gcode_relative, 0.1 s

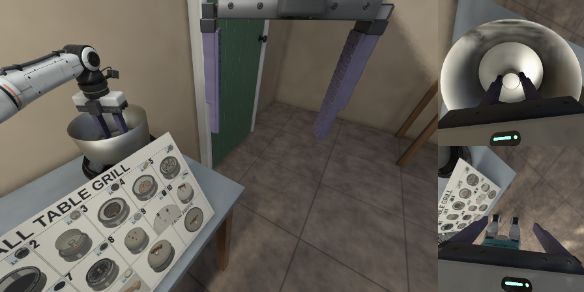R 371 -35 418, 0 0 -100, 0 -100 0, 128. L 615 399 170, 0 0 -100, 3 -100 0, 49. Base. Camera 155 9 553, 77 8 -63, 10 -99 0

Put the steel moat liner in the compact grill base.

T2 G91 G1 X0.0 Y0.0 Z0.0 A0.0 B0.0 C0.0 S29.5
